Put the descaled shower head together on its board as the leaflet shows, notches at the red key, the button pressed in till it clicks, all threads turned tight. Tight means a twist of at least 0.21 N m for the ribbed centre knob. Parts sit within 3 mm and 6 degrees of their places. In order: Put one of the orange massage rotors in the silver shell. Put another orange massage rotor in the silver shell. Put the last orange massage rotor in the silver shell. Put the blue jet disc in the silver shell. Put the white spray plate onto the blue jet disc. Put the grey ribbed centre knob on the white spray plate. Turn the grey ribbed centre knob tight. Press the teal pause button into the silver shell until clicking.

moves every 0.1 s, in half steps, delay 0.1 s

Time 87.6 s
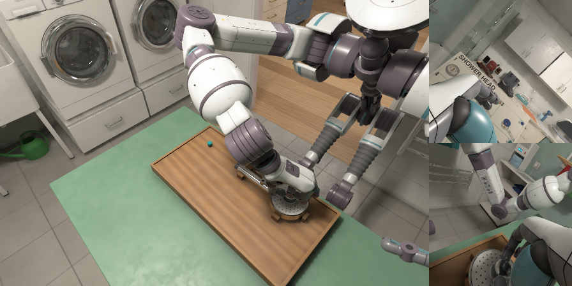C546 R544658346503600500592497462013t525534633i527580636m509556579e481581454 L563608276406519527529508595119t521513652i530370654m506370654e669701322

R497502503496570499500
R497502503498560499500e535410529
R497502503498548501500e533428516
R497502503498538501500e533436508
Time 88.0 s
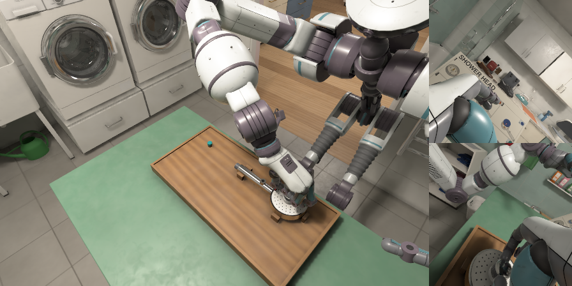C546 R543658346504600498561496421013t525534633i527580636m509556579e486564464 L563608276406519527529508595119t521513652i530370654m506370654e669701322

R497502503498534501500e542432498
R497502503499534502500e551424491
R497502503499534502500e542440492
R497502503499532502500e524466497
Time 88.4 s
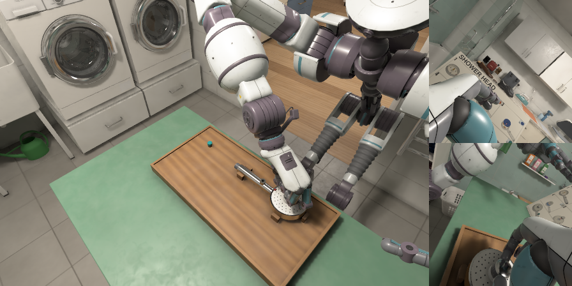C546 R543658346503600496539495408013t525535633i527580636m509556579e494550464 L563608276406519527529508595119t521513652i530370654m506370654e669701322

R497502503500534500500e510488501
R497502503499538502500e497504503
R499502504499540502500e482526503
R499502504499540502500e469542505
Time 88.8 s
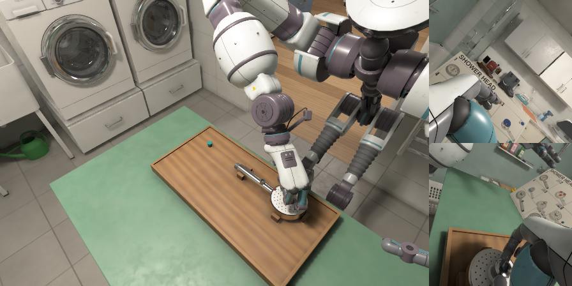C546 R543658347502600496515496401013t526535633i527580636m509556579e496547464 L563608276406519527529508595119t521513652i530370654m506370654e669701322

R498502501499540502500e467550498
R498502501499544502500e467554492
R499502502499560502500t500506499i501491496e471558472
R499502504499576502500
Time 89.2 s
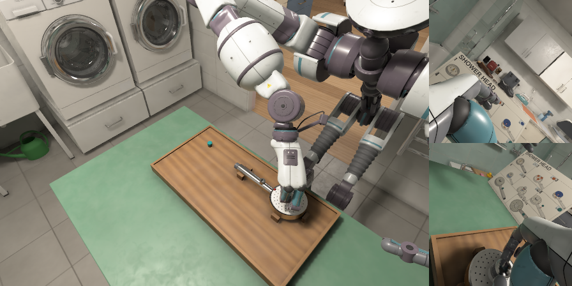C546 R543658347500600496486496401013t526535633i527580636m509556579e490556464 L563608276406519527529508595119t521513652i530370654m506370654e669701322

R499502504499590502500
R503502505501602504500e557464388
R503502503501610504500
R503500503503612505500e558500373
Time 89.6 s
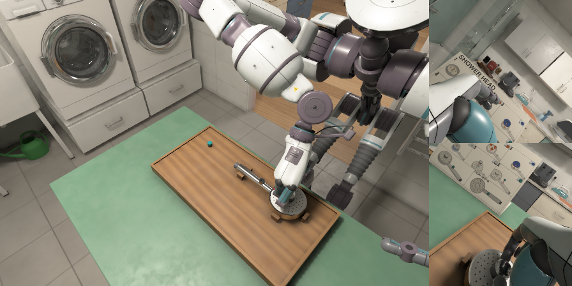C546 R543658348499600496431496428013t525534633i526580635m509556579e493558450 L563608276406519527529508595119t521513652i530370654m506370654e669701322

R503500503503612503500
R505500504503612503500
R506500502503608505500
R508500500505598504500e547514422
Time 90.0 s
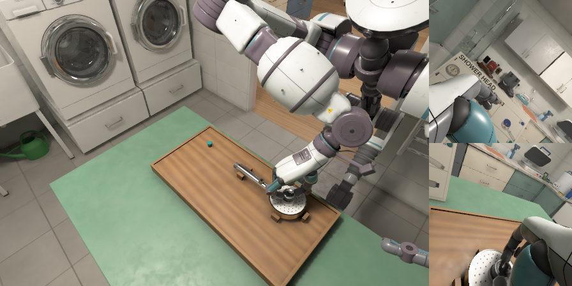C546 R543658349497600498400497499014t525534633i526580635m509556579e503559427 L562608275406519527529508595119t521513652i530370654m506370654e669701322

R506500500503584503500e547496441
R504500499504566501500
R504500499504544501500t500504499i500495498e523500473
Rt500501500i500499500
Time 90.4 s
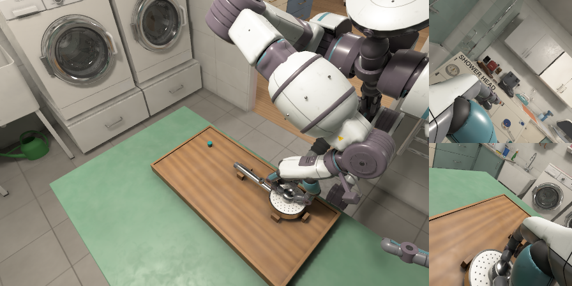C546 R544658349496600501417496556014t525534633i526580635m509556579e510560416 L563608276406519527529508595119t521513652i530370654m506370654e669700322

Rt500499500i500501500
hold
Rt500498500i500500499
Rt500498500
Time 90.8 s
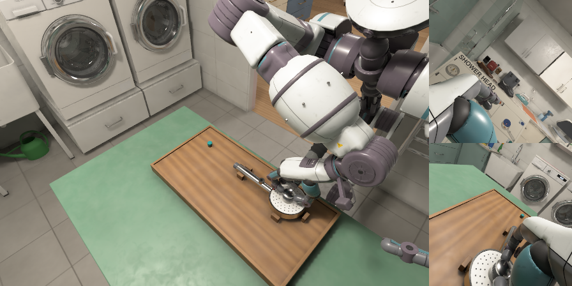C546 R544658349496600503423495563015t525533633i526582636m509556579e512560414 L563608276406519527529508595119t521513652i530370654m506370654e669701322

Rt500496501i500502500
Rt500498500i500502500
Rt500500499
R498498499500492500500t500501500
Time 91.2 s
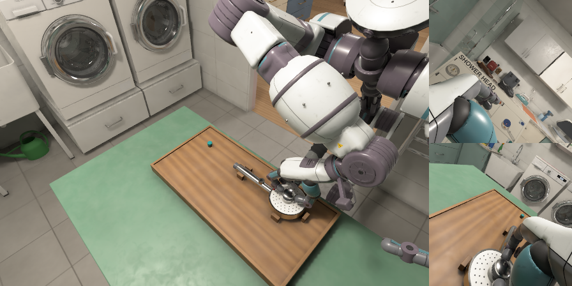C546 R544658349496600503422495563020t525530634i526584636m509556579e512560414 L563608276406519527529508595119t521513652i530370654m506370654e669701322

R496498499500476500500t500501500i500501500m500499505
R494498500500456500500m500498509
R494498500500432500500m500498509e481484536
R496500501500412500500m500500507e457502552
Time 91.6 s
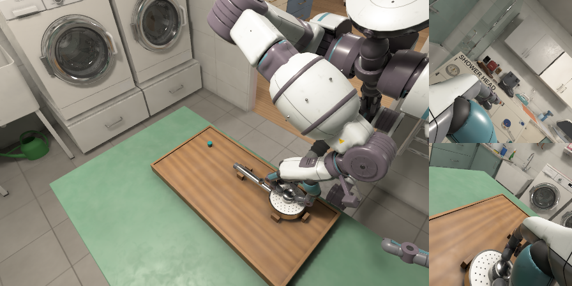C546 R544658348496600503413495549019t524531633i526585635m509554584e511560416 L563608275406519527529508595119t521513652i530370654m506370654e669701322

R498500501498400499500m500501504e435522570
R498502501499392498500i499500500
R496500499499390498500m500500502e412552605
R499500498499390498500
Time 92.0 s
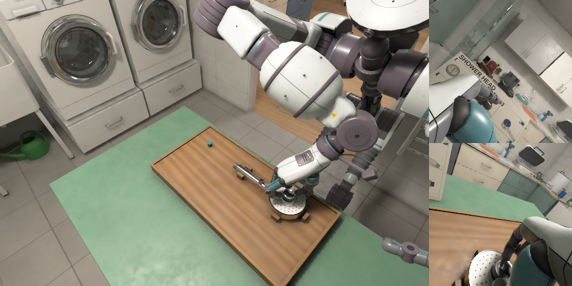C546 R543658348495600500402495483019t524531633i526585635m509554591e500562429 L563608275406519527529508595119t521513652i530370654m506370654e669701322

R498502499499390498500e420556626
R499500498497390497500e435542631
R501500498497398497500
R499500498497406495500e460536603
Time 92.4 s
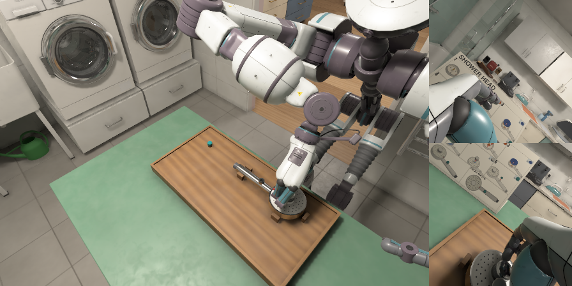C546 R543658347496600498442496419018t525531633i525585635m509554592e485571452 L563608276406519527529508595119t521513652i530370654m506370654e669701322

R499500498497416495500
R499498496497426495500
R499500498499436496500
R499500498499448496500e494514521
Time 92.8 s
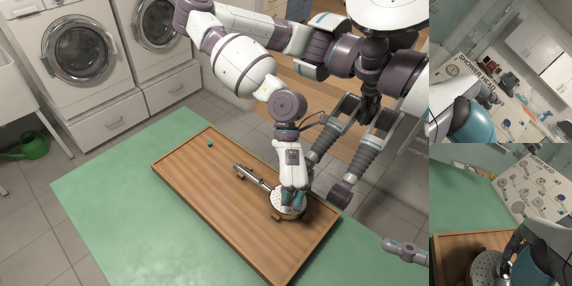C546 R543658347498600496499496400018t525531633i525585635m509554592e479577467 L563608276406519527529508595119t521513652i530370654m506370654e669701322

R501500496499464496500
R501500496499482496500
hold
R498500499t499501500
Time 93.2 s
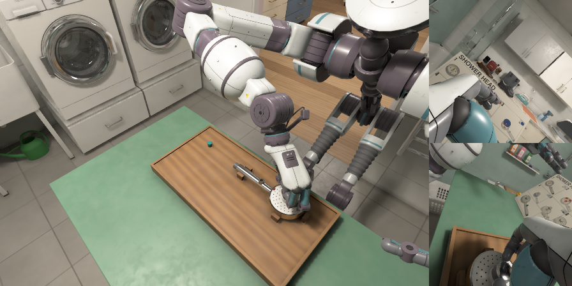C546 R543658346501600495526495404019t525530634i525585635m509554592e478579470 L563608276406519527529508595119t521513652i530370654m506370654e669701322

hold
R498500499500492500500
R496502499502474501500t499501499
R496502499502458501500
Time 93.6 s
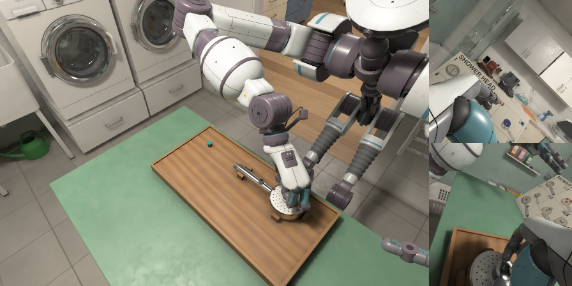C546 R543658346502600495528495404019t524531634i525585635m509554592e478580471 L563608276406519527529508595119t521513652i530370654m506370654e669701322

R499502498501446498500e480580490
R501500498501438498500t500501500
R501502498501432498500
R503500497501424498500
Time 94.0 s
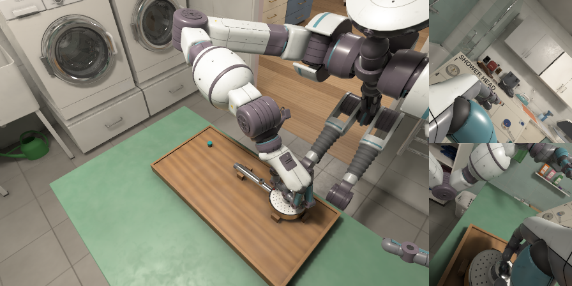C546 R542658346503600496560495420018t524531633i525585635m509554592e475593469 L563608276406519527529508596119t521513652i530370654m506370654e669701322

R506500495502418499500e504558432
R506500495502408501500t500499500
R507500498502398501500e525538392
R506500500504390499500
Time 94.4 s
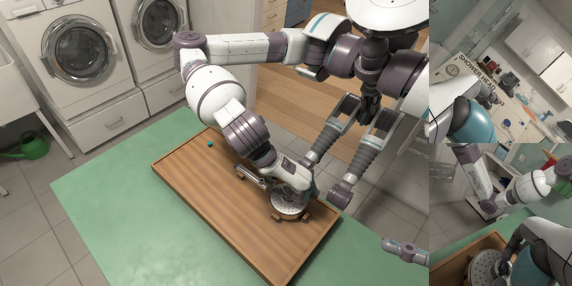C546 R543658346504600497594496465018t524532633i525585635m509554592e475606456 L563608276406519527529508596119t521513652i530370654m506370654e669701322

R505498497504388501500e544514377
R507500498504388501500e551488382
R506498500503390503500e554476391
R506498502503398503500e551476409
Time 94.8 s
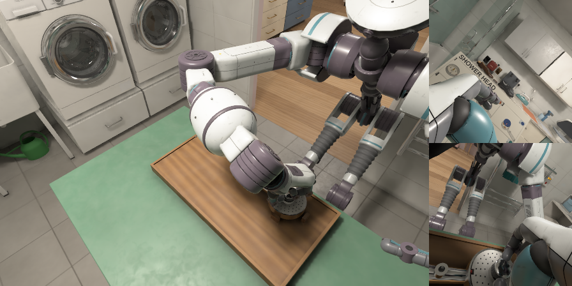C546 R544658346505600500591495541018t524531633i525585635m509554592e483610434 L562608275406519527529508596119t521513652i530370654m506370654e669701322

R503500503503408503500e550444425
R501500502503428503500e546416445
R501498502503446505500e538410464
R501498502501468504500e528440477
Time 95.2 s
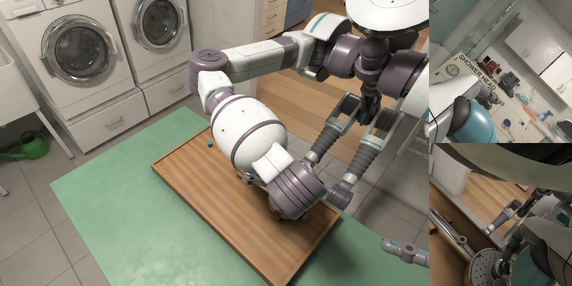C546 R544658347504600503548495588018t524531633i525585635m509554592e492600419 L563608275406519527529508595119t521513652i530370654m506370654e669701322

hold
hold
hold
R497500503502500501500e502492501
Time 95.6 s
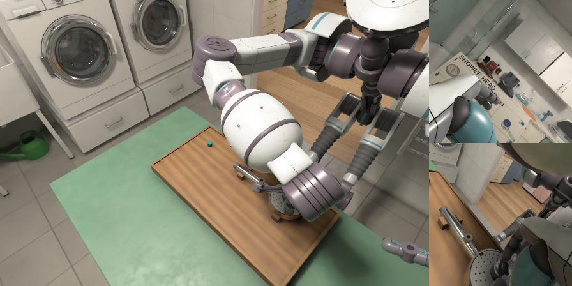C546 R545658347501600504535496594018t524531633i525585635m509554592e495592417 L563608276406519527529508595119t521513652i530370654m506370654e669701322

R494500505t500501500i500498500e504482501
Rt501505500i501495500e501488502
R498500501501502498500i501495500
R500500500t500499500i500495500
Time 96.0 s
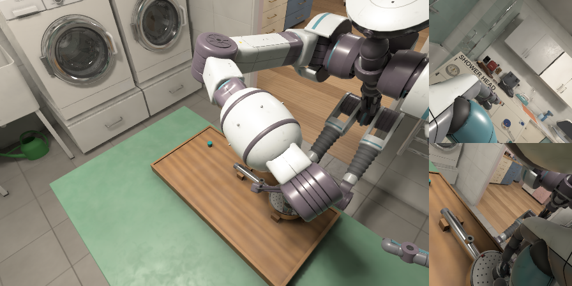C546 R544658348501600505535495594016t524532633i526583635m509554592e496590417 L563608276406519527529508595119t521513652i530370654m506370654e669701322

R500500500500504500500t500500499i500498499
R500500500499518502500t501504498i501496497m500500497e496496507
R499500498500538500500t501508497i501493496m500499496
R499500498500564500500m500500496e473502542
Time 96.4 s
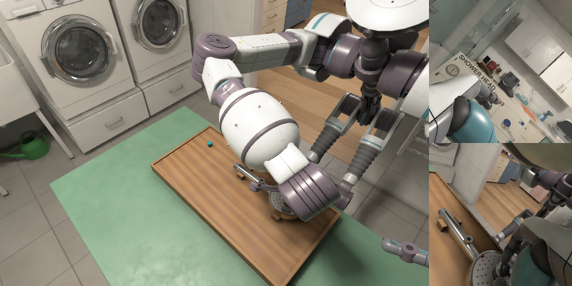C546 R544658348502600505540495591014t524533633i526581635m509554592e495590418 L563608276406519527529508595119t521513652i530370654m506370654e669701322

R498500499498584499500t501508498i501492498m500500496e462498562
R498500499498600499500i501492497m500500496e453494586
R496500499499610498500m500500496e449490604
R496500499499616498500m500500496e452482615
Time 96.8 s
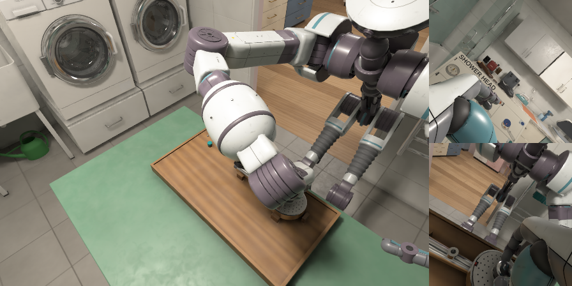C546 R544658347503600503582496557013t524534633i526581635m509554586e488590429 L563608276406519527529507595119t521513652i530370654m506370654e669701322

R496502499499616498500e458474623
R496500501496616499500m500500496e471458621
R496500501496612499500e486438613
R496500501496596499500
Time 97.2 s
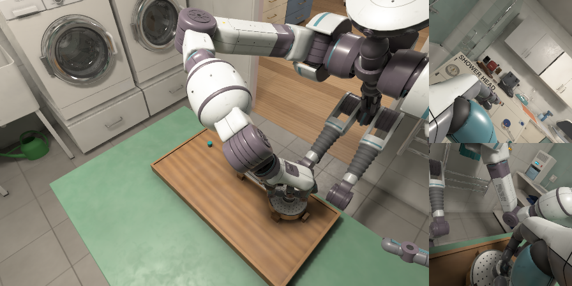C546 R543658347504600501598497479013t524534633i526581635m509554581e481583451 L563608276406519527529508595119t521513652i530370654m506370654e669701322

R496500501497578497500m500502499e516420563
R495502503496570499500e528416544
R498502501496560501500e530424530
R497502503498544501500
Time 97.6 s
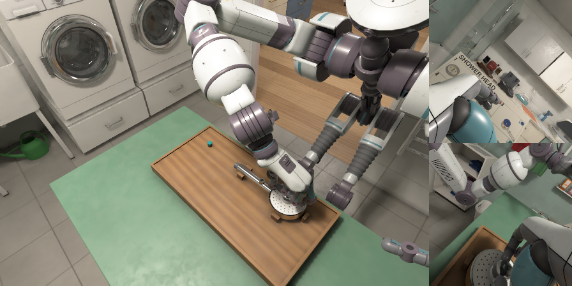C546 R543658346504600498568496427013t524534633i526581635m509555579e484566464 L563608276406519527529508595119t521513652i530370654m506370654e669701322

R497502503498534499500e530446505
R498502501498530499500e537442497
R498504499500530500500e545432491
R498502501499530502500e543442490
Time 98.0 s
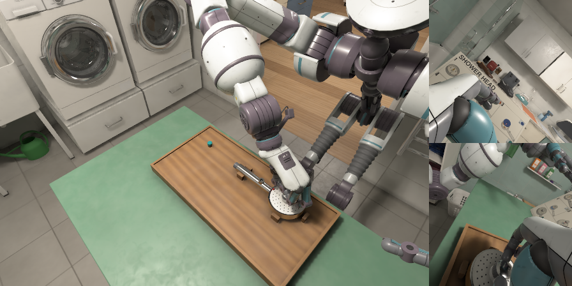C546 R542658347503600496545495411014t524534633i526581635m509556579e491554466 L563608276406519527529508595119t521513652i530370654m506370654e669701322

R498502501499530502500e522470496
R498502501500530500500e505490504
R498502501500534500500e502498499
R498502501499536502500e488516505
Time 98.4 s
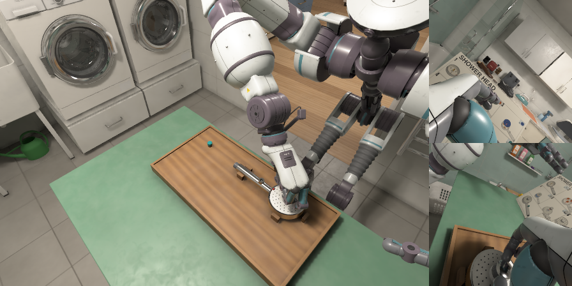C546 R543658347502600495526495403014t525534633i526581635m509556579e496547465 L563608276406519527529508595119t521513652i530370654m506370654e669701322

R500502500499538502500e474536504
R498502499498540499500e466550502
R498502499498540499500e468552496
R498502499499546502500e469556486
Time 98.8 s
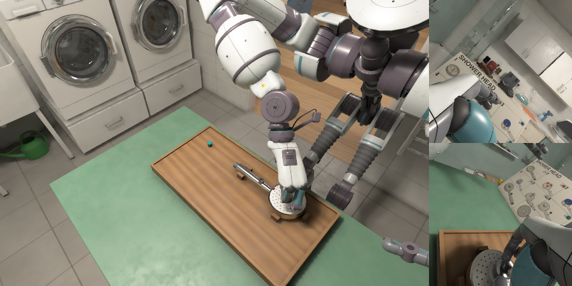C546 R542658347501600495499495400014t524534633i526581635m509556579e492552465 L563608276406519527529508595119t521513652i530370654m506370654e669701322

R500502500499562502500e477552466
R499502502499580502500
R499502502499594502500e535484406
R502502501501604502500e559464382
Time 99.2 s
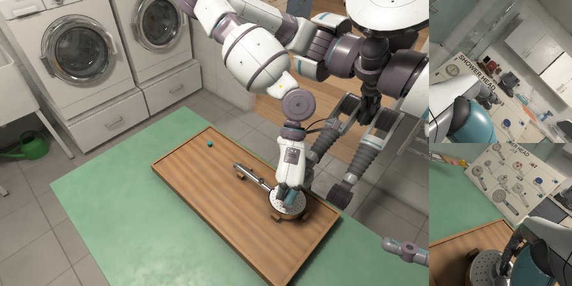C546 R542658348499600495457495410014t525534633i526581635m509556579e488561459 L563608276406519527529508595119t521513652i530370654m506370654e669701322

R502502501501610502500
R502502499501612502500e554512372
R504502499503612503500
R504502499503612503500
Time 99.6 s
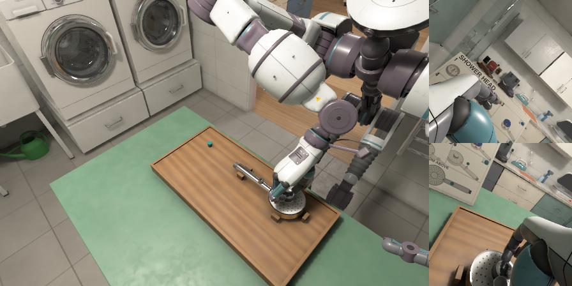C546 R543658348497600496407495464014t524534633i526581635m509556579e498558436 L563608276406519527529508596119t521513652i530370654m506370654e669701322

R504500499505608504500e553514408
R506500500506598502500e551502428
R504500499504580501500e543496448
R504500499504560501500
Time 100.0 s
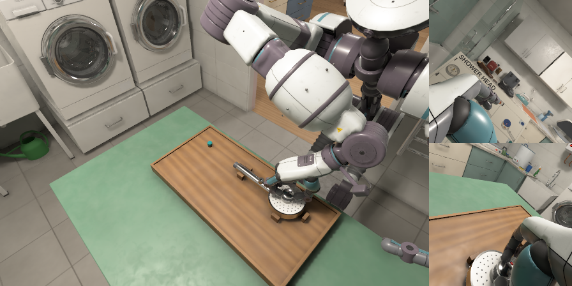C546 R543658348495600500407496538014t524534633i526581635m509556579e508561419 L563608275406519527529508596119t521513652i530370654m506370654e669701322

R504500499502538499500t501504499i501496499
R504500501502518499500t500500499i500499500
R502500501t500499500i500501500
Rt500499500
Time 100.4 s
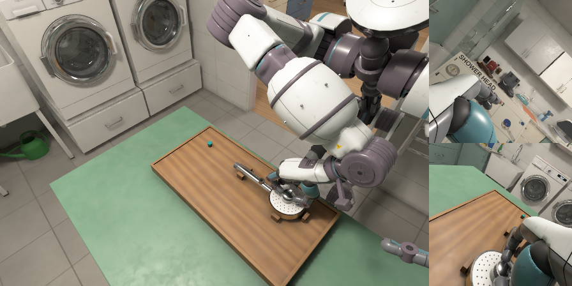C546 R544658348496600502423495564014t524534633i526581635m509556579e511562414 L563608276406519527529508595119t521513652i530370654m506370654e669701322

R502500501502488501500t500499500
R500500500502470501500t500498500i500501500
R499500502501448498500t500497500i500501499e490484524
R498500501501426498500t500498500i500501499
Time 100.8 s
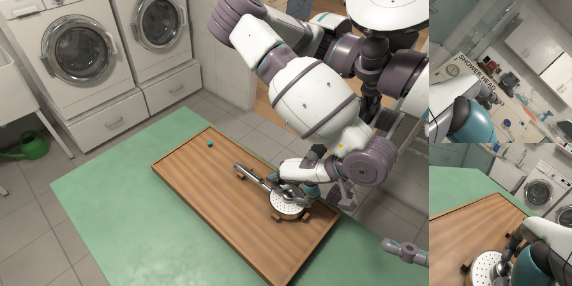C546 R544658348495600503417494556017t524532633i526583635m509556579e511562414 L563608275406519527529508595119t521513652i530370654m506370654e669701322

R497500503500406500500t500501500e457498558
R498500501498394499500t500501500m500499505e430524577
R498500501499388498500m500498509
R496500501499386498500i500501501m500498509e426520613
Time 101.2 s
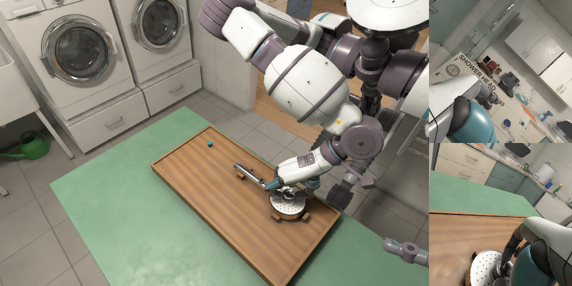C546 R543658348495600501400495497018t524531633i526584634m509555580e503562425 L563608275406519527529508595119t521513652i530370654m506370654e669701322

R498500501499386498500m500500507e428522626
R498500499497386497500e429532635
R498500499497390497500
R496500499497400497500m500500501e451542613
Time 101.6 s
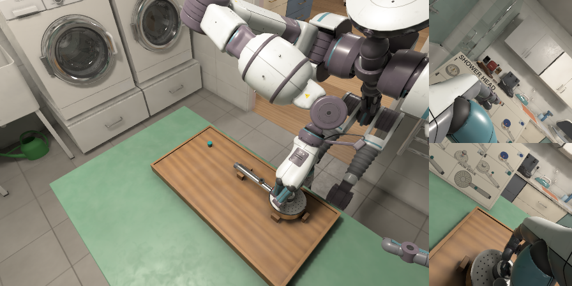C546 R543659347496600498433495426018t524531633i526585635m509554591e489566448 L563608276406519527529508595119t521513652i530370654m506370654e669701322

R498500499497410495500
R499498498499422496500m500500501e477524568
R499498498499434496500
R499500496499442496500m500500501
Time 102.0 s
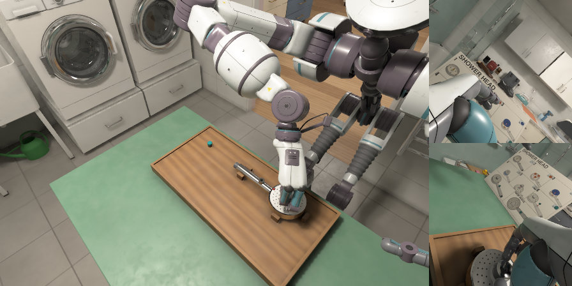C546 R543659347498600496492496400018t524531633i526585635m509554592e481572466 L563608276406519527529508595119t521513652i530370654m506370654e669701322

R499500496499444496500
R499500496499444496500e482548511
R501498496499444496500e470586508
R499500498499444496500e470610497
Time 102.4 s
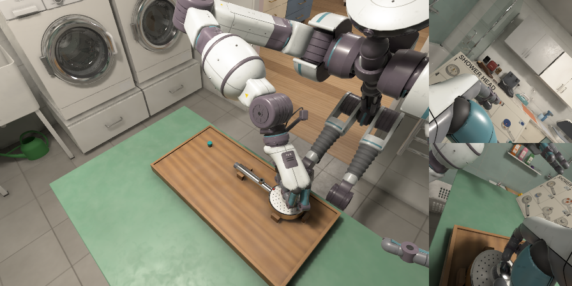C546 R543658347500600495532495405018t524531633i526585635m509554592e479577470 L563608276406519527529508595119t521513652i530370654m506370654e669701322

R499500498501444496500
R501502496501438498500
R504500495501430498500
R503500497502424499500e502560438
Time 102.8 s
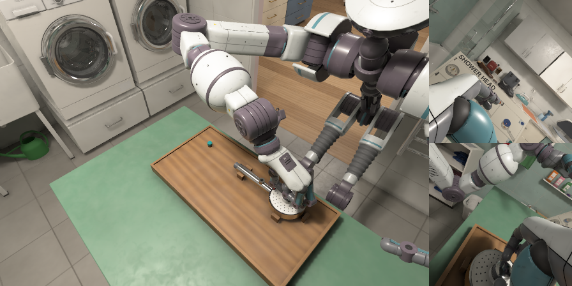C546 R543658346503600496567495426018t524531633i526585635m509554592e474596468 L562608276406519527529508595119t521513652i530370654m506370654e669701322

R501500496502410499500
R504498495502396499500e523546392
R506500495504388499500e533536378
R505498497504386501500e543516373
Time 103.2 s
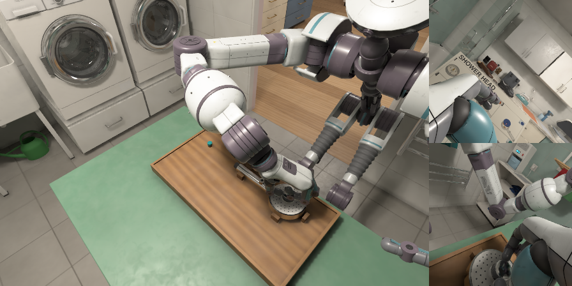C546 R543659346505600498598495480018t524531633i526585635m509554592e476608453 L563608276406519527529508596119t521513652i530370654m506370654e669701322

R506500500504384501500e550500377
R504498499504386501500e556482385
R504498501506394502500e555472402
R504500501505406504500e554440420
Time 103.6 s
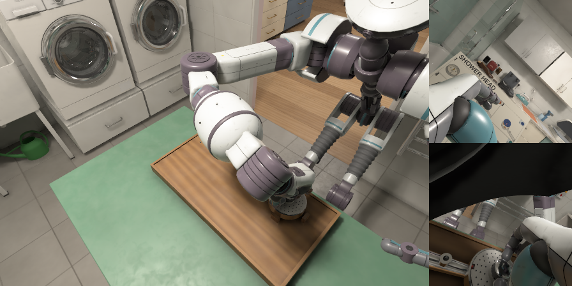C546 R544659346505600501582495557018t524531633i526585635m509554592e485609429 L563608275406519527529508596119t521513652i530370654m506370654e669701322

R504500501503426503500e547418443
R502496501503444503500e541410460
R499498502501468502500e528440477
hold
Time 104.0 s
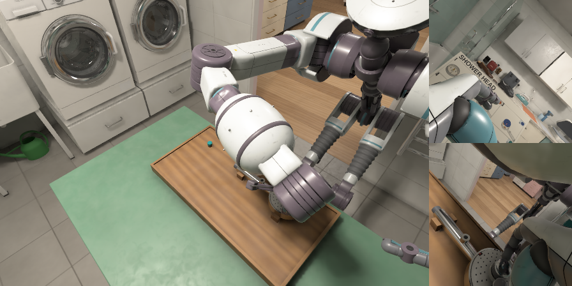C546 R545659347503600505540495591018t524531633i526585635m509554592e494596417 L563608275406519527529508595119t521513652i530370654m506370654e669701322

hold
hold
R498500501
R498500501499498502500t500502500i500498500
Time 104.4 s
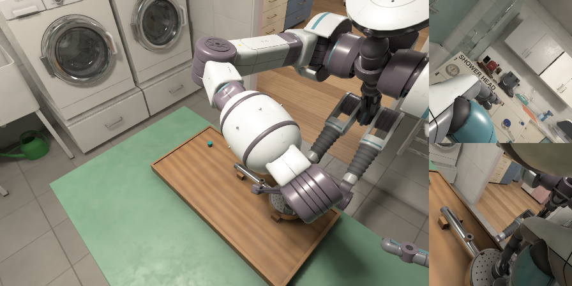C546 R544658347502600505535495593018t524531633i526585635m509554592e495593416 L562608276406519527529508595119t521513652i530370654m506370654e669701322

Rt500505500i500495500
R498500499500500500500i500495500
Rt500501500i500500499
R498500499500504500500t501501499i501497498
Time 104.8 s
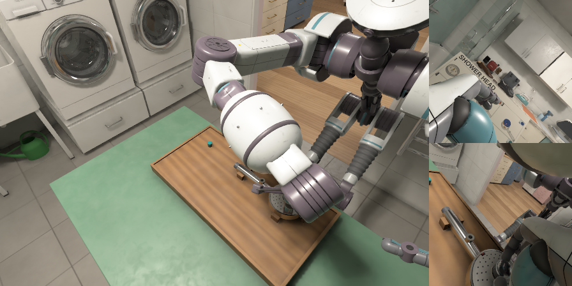C546 R544658347501600505535495594014t524534633i526583636m509554592e495593416 L563608276406519527529508595119t521513652i530370654m506370654e669701322

R500500500500520500500t501504498i501494497m500500496
R501500498500538500500t501506497i501491497e488498519
R499500498500564500500m500500496
R497498497500584500500t501507498i501492497m500500496e462500562
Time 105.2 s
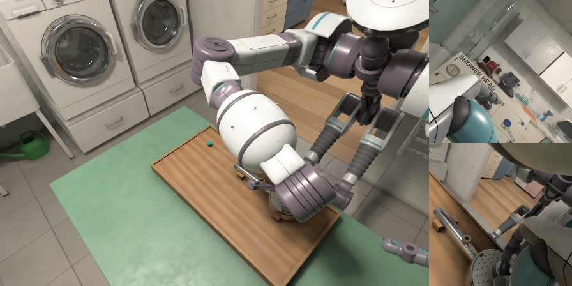C546 R544659347502600505547495588013t524535633i526582635m509554589e494593418 L563608275406519527529508595119t521513652i530370654m506370654e669701322

R496500499499600498500m500500496e454496582
R496500499498610499500m500500496e451488600
R496500499499616498500m500500496e451486613
R494498498497616497500
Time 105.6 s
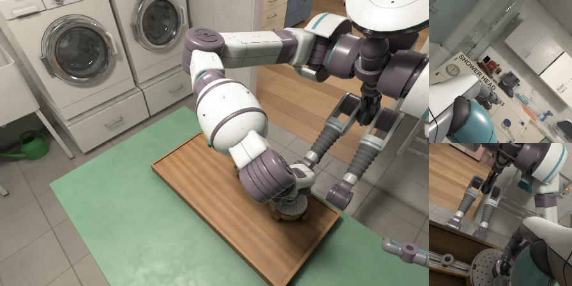C546 R544659346503600503592496540012t524535633i526581635m509554584e486591433 L563608276406519527529507595119t521513652i530370654m506370654e669701322

R496500501497616497500m500500496e466464625
R495500503496612499500e484438614
R495500503496598499500e500422594
R497500503496580499500i501492498m500502499
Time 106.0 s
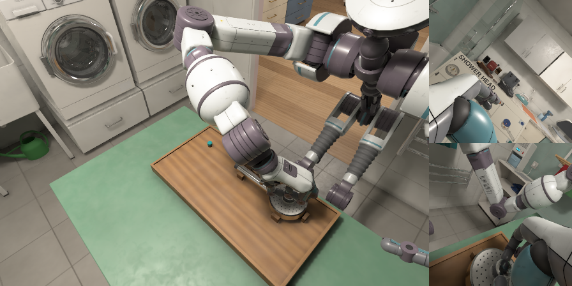C546 R543658346503600500592497461013t524535633i526582635m509554580e480582455 L563608276406519527529508595119t521513652i530370654m506370654e669701322

R498500501496572499500e530404545
R498502501496560499500
R498500501498544499500e538420512
R498502501498534499500e535436502
